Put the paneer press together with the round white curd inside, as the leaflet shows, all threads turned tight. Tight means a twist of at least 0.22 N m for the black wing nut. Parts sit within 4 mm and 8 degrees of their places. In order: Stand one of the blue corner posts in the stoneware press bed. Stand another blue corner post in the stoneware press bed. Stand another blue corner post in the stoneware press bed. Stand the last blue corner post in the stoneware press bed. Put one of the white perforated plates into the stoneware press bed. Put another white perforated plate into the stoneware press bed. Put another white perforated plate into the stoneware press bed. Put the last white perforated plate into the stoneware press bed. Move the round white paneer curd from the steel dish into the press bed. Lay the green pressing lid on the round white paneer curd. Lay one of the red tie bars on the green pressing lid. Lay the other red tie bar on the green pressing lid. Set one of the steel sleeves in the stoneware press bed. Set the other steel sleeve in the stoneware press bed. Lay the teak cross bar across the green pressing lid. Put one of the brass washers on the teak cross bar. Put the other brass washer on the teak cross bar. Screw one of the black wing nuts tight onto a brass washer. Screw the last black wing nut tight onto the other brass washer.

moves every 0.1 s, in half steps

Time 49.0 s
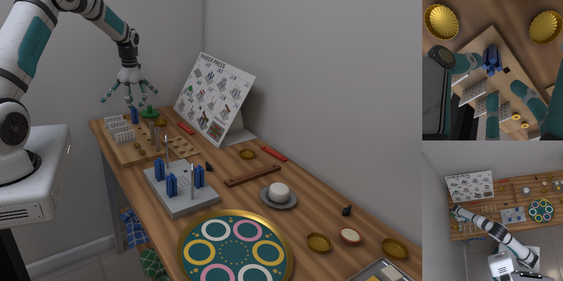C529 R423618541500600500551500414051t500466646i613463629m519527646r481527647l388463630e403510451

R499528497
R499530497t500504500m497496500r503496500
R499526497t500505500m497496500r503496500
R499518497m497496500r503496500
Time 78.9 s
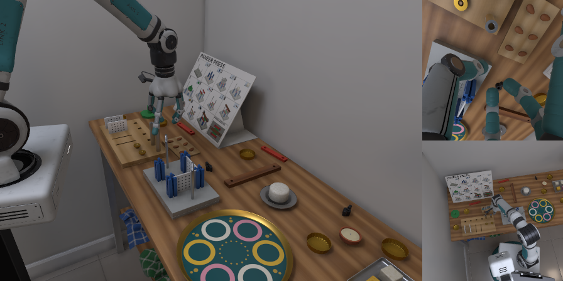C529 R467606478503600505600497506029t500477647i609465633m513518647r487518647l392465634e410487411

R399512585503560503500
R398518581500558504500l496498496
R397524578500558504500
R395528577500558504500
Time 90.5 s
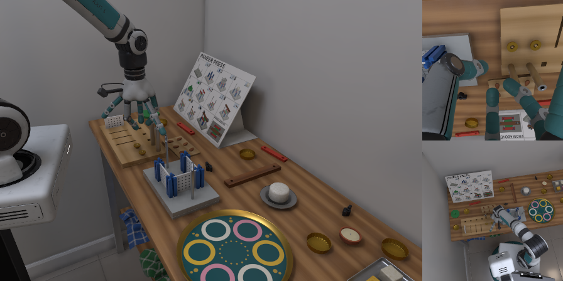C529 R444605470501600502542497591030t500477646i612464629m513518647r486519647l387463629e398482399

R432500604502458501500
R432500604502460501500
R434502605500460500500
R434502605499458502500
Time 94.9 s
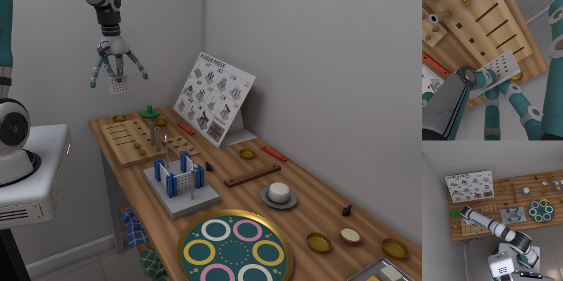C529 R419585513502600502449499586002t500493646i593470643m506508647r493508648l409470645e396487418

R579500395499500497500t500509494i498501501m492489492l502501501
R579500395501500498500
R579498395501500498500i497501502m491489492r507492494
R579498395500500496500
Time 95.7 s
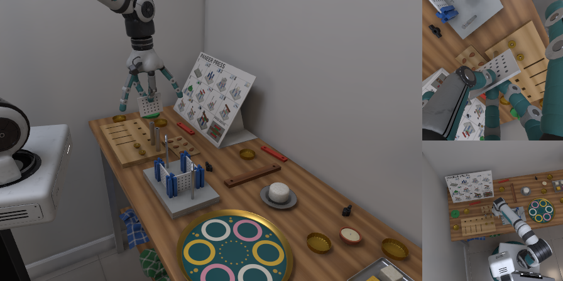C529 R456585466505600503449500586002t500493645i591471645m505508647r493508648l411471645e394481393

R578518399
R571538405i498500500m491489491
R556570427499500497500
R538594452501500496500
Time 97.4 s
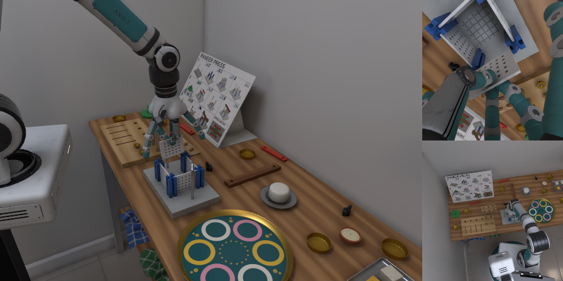C529 R472609447504600506448497585002t500493645i589471645m505508647r493508648l411471645e405483397

R497508497t499509495m491489491r508490493
R497506497
R495504496
R497504497
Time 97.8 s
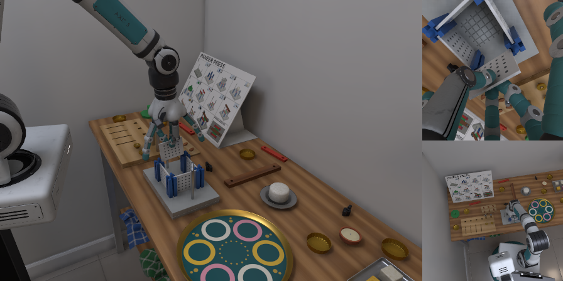C529 R472611447504600506448497585002t500493646i589471645m505508647r493508647l411471645e405483398

R499506497
R501506498499500504500
R502508501497500507500
R506508502496500509500t499509495m491488491r509491493
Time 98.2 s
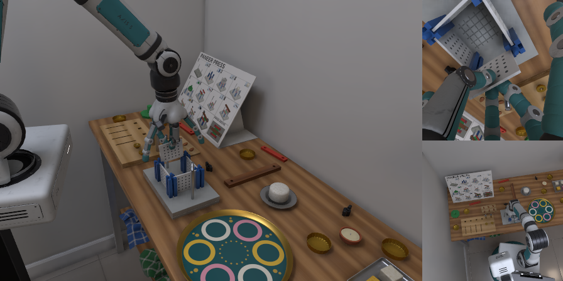C529 R472613447502600505448497585002t500493646i589471645m505508647r493508647l411471645e408484399

R506510502494500510500
hold
R501500498499500502500
hold
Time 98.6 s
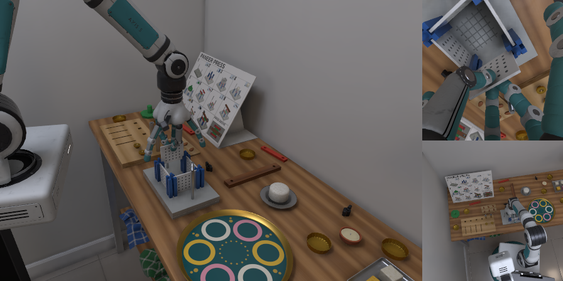C529 R473614447497600502448497585002t500493646i589471645m505508647r494508647l411471645e411485402

Rt499509495m492488492
R499502497
R498514499
R498528499
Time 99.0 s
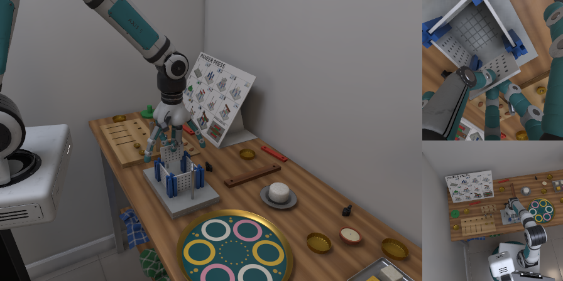C529 R473615447497600502448497585002t500493646i589471645m506508647r494508647l411471645e412485402

R499542497
R499548497
R499542497500502500500t499509495r510491492
R499528497
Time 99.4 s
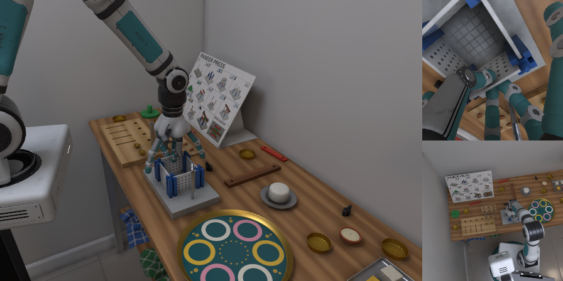C529 R473625447497600502449497586002t500493646i589471645m506508647r494508647l411471645e418488406

R499514497500500500500
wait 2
R499498497t500504497m496494496r505495496
Rt500501500m500499500r501500500
Rt500499500m500501500r500501500
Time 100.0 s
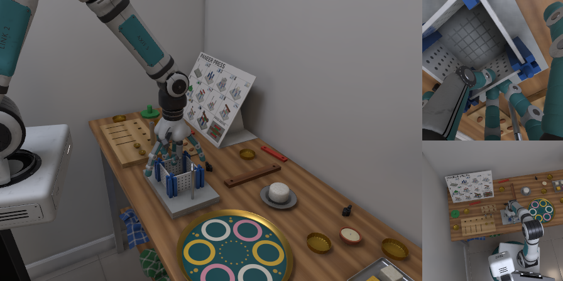C529 R473627447497600502449497586005t500491646i589471645m507509648r493509648l411471645e419489407

Rm500501500r500501500
Rt500499499m500501499r500501499
Ri502500499m501501499r500501499l498499499
R499494497t500495500i503499499m503503499r498503499l497499499
R498490499t500491500i513496493m504506499r496505499l487496493
R498476499t500488501i516495491m505508500r495508500l487496492
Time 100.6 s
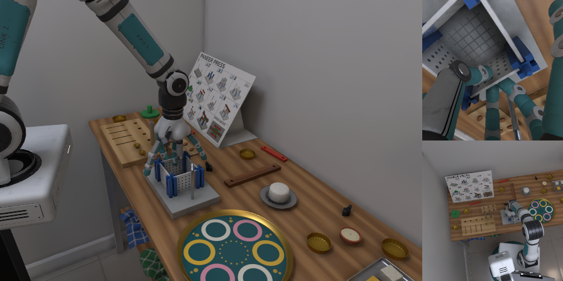C529 R473626447496600502449497586016t500485646i596469641m510513647r491513646l404469642e419488407

R501460496t500488501i515495490m506509500r494509500l488496492
R520434482500496500500t500488501i512496491m507509500r493510500l490497492
R543420467500494500500t500489500i508497493m507510500r493510500l490497492
R573440449501492498500t500489500m507510500r493510500l492497493
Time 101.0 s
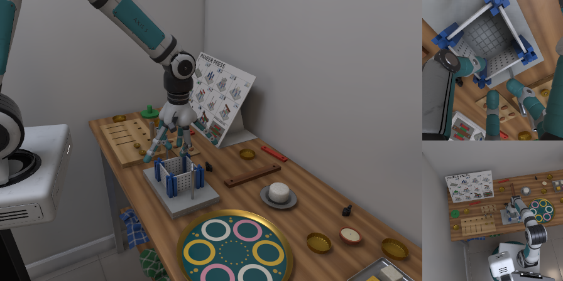C529 R479612443497600502446497584043t500470647i611464631m517523647r483524646l391465633e413486402

R597472439499492497500t500489500m507510500r493510500
R612492443498492499500t500488500i502499498m507510500r493510500
R619498454498490499500i503499497r494507500
R623500466499490497500
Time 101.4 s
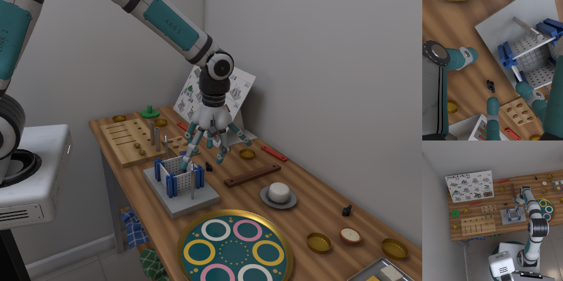C529 R505610432497600501440497580068t500457647i612463630m524534647r476534647l388463629e425490401

R625500475499492497500r498502500
R625498482499492497500m501501500
R626500484500492496500
R625508488500492496500
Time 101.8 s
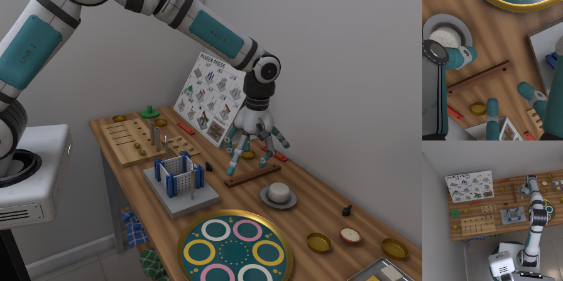C529 R532611429498600501435498576071t500457647i612463630m525535647r474535647l388463629e443501403

R619522490499490497500
R602552492499490497500
R578576493500492496500
R542572497
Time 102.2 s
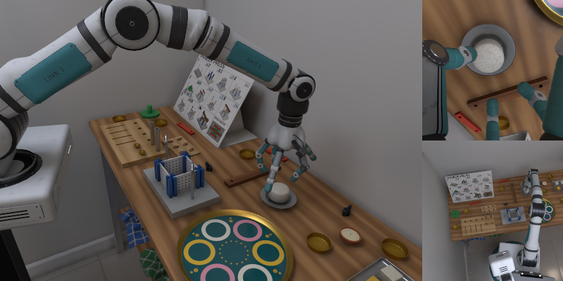C529 R553623428499600499430500572071t500457647i612463630m525535647r474535647l388463629e460520405

R515552499501498496500
R501526498501498498500
R498508499
hold
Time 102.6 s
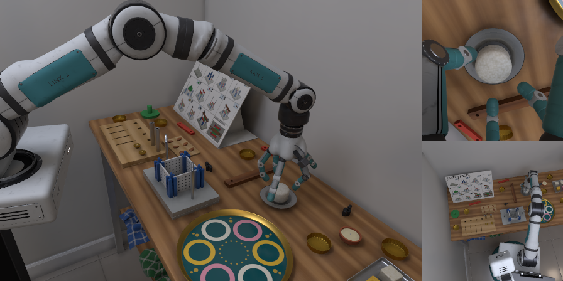C529 R554628428500600500430500571071t500457647i612463630m526535647r474535647l388463629e463524405

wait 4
R496498499
hold
hold
hold
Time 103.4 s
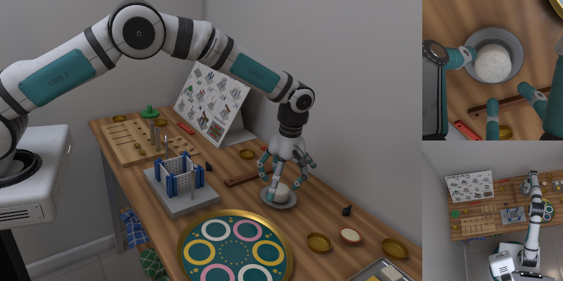C529 R553628428500600500430500571071t500457647i612463630m526535647r474535647l388463629e463524405

R498510499t500504500i501500499m498497500r502497500
R496520500t500505500m497496500r503496500
R496522500t500505500m497496500
R498518499t500505500m497496500r503496500
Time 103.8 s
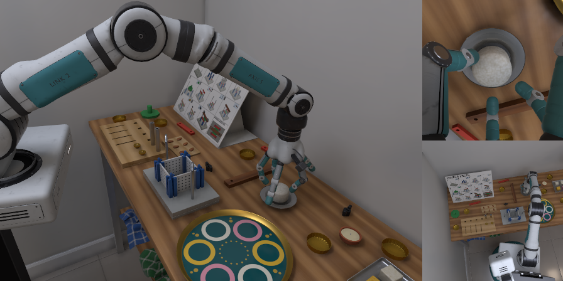C529 R553632429500600500430500571063t500461647i611464631m523532647r477532647l388463629e464525406

R498514499t500505500m497496500r503496500
R499510497t500505500m497496500r503496500
R499508497t500505500m497496500r503496500
R499506497t500505500m497496500r503496500
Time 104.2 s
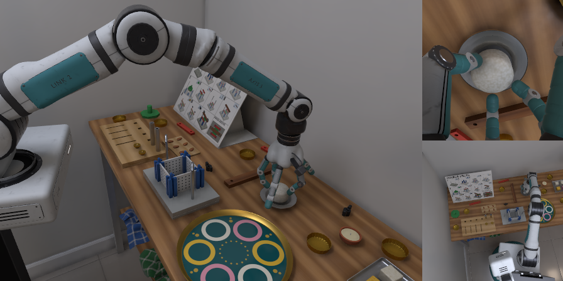C529 R553635429500600500430500571052t500467647i611464631m520527647r480528647l388463629e464527406

Rt500499500m497496500r503496500
Rt500501499m499499499r501499499
Rt500505498i501500499m498497498r502497498l502501502
Rt500508498i497501503m497496498r503496498l506502505
Ri494502505
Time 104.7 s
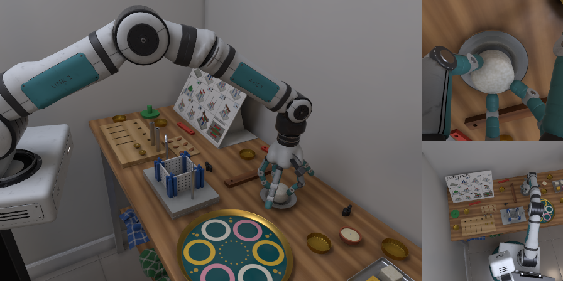C529 R553635429500600500430500571049t500468646i610464632m519526646r481526646l388464630e465527406

Rt500505499i494502505r502497499l506502505
Rl506502505
Ri497501502l506502505
R498498499t500504498r503496498l506502504
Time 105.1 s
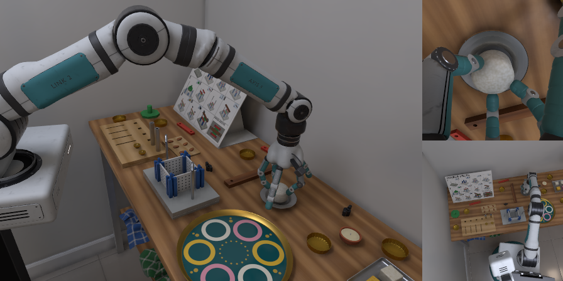C529 R553635429500600500430500571048t500469646i604466637m519526646r481526646l397466637e465527406

R498482499l505502503
R498460499i497501502
R497426497t500503499i496501502l504501502
R493398497t500503499i495502503m498498499r501498500l504501503
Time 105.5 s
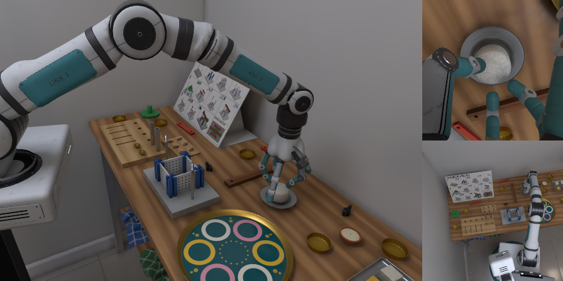C529 R553627429500600500430500571040t500473645i600467639m516523645r483523645l402468640e462523405

R474386501t500497502i512496490m501501501r498502502l485495489
R447394505t500499502m499499501r500500502
R415422510t500500502r501499501
R392452514t500503501m498497501r502497501
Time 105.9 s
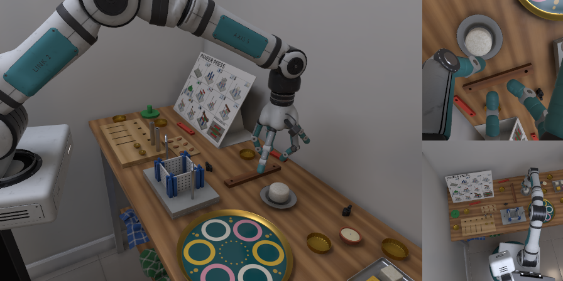C529 R545607430500600500430500571041t500472646i609464632m516523646r483523646l390464632e450507404

R380478516t500504500m498497500r503497500
R419492510t500505500m498496500r503496500
R470498501t500505500m497496500r503496500
Rt500505500r503496500
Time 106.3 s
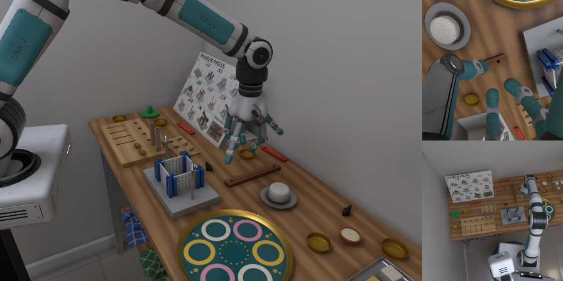C529 R525603432500600500430501571030t500478647i612464629m514519646r486519647l388463630e438497403

Rt500505500m497496500r503496500
R499498497t500505500m497496500r503496500
Rt500505500m497496500r503496500
Rt500505500m497496500r503496500
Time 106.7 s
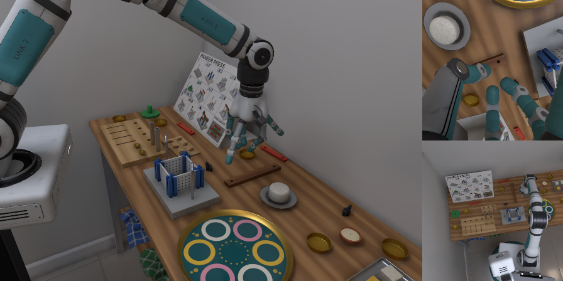C529 R526603432500600500430500571019t500484647i612464629m510514647r489515647l388463630e438497403

Rt500505500m497496500r503495500
Rt500505500m497496500r503495500
Rt500505500m497495500r503495500
Rt500505500m497495500r504495500
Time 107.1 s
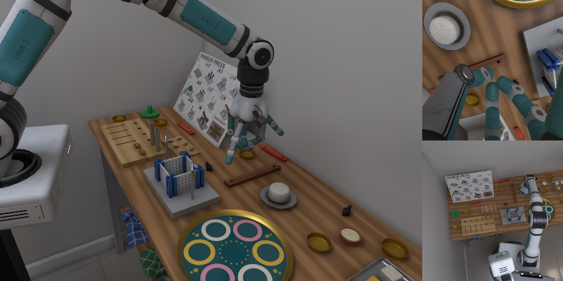C529 R526603432500600500430500571007t500490647i612464629m507510647r492510647l388463630e438497403

Rm498497500
R508506497t500494500m501503499r499503499
R524520494t500489500m503507499r496507499
R551542490t500487500m505509499r494510499
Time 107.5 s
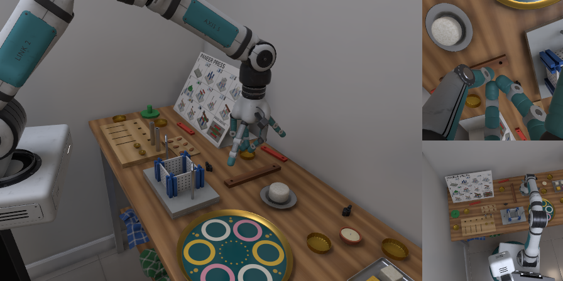C529 R528605432500600500430500571009t500487647i612464629m508510647r492510647l387463630e441499403

R576562486t500488500m507510500r493511500
R592574484t500488500m507510500r493510500
R595578483501500498500t500488500m507510500r493510500
R574568486t500489500m507510500r493510500
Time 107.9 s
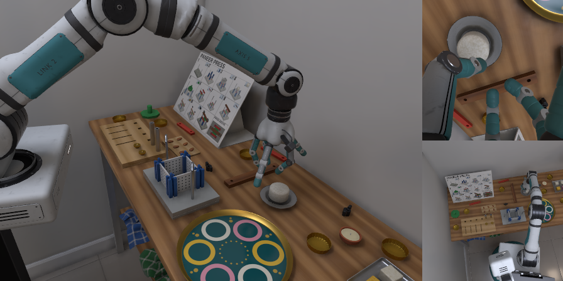C529 R547621430499600500430500571037t500472647i612464629m515521646r485521646l387463629e457516405

R542552491t500489500m508510500r492510500
R517530496t500489500m508510500r492510500
Rt500490500m507509500r493509500
R499500497
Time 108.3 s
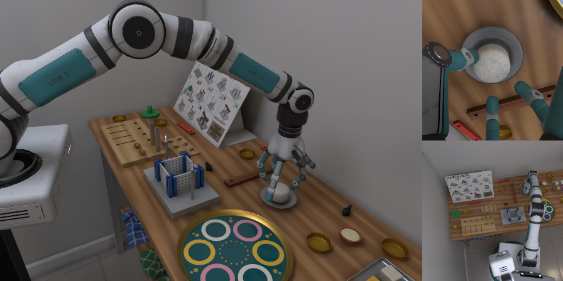C529 R553629429500600500430500571062t500460647i612464629m523531646r477531646l387463629e463524405

hold
Rt500501500m500501500r501500500
R501506498t500505500m497497500r503496500
R500520500r503496500
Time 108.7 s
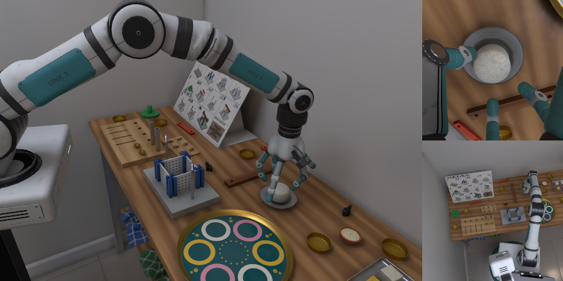C529 R553629429500600500430500571070t500458647i612464629m525535646r475535646l387463629e463524405

R500528500t500505500m497496500r503496500
R498526499t500505500m498496500r503496500
R499516497t500505500m498497500r503496500
R499512497t500505500m498497500r503496500
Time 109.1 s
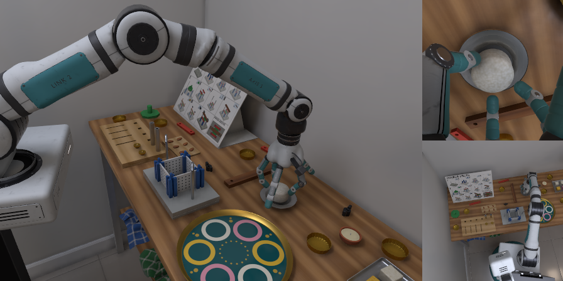C529 R553634429500600500430500571059t500463647i612464629m523531646r478530646l387463629e464527406

R499508497t500505500m497497500r503496500
Rt500505500m497497500r503496500
Rt500499500m498497500r501499500
Rt500502499m501500500
Rt500505498i499500501m499498499r502497499l501500501
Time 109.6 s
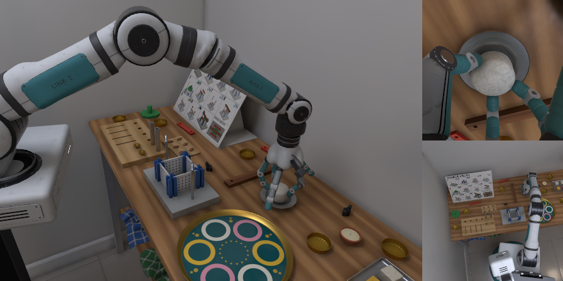C529 R553636429500600500430500571052t500467647i612464629m520528647r480527647l387463629e465527406

Rt500509497i496501504m497496498r504495498l504501504
Ri494502505l507502506
Ri494502505r503494498l507503506
Ri494502505l506502505
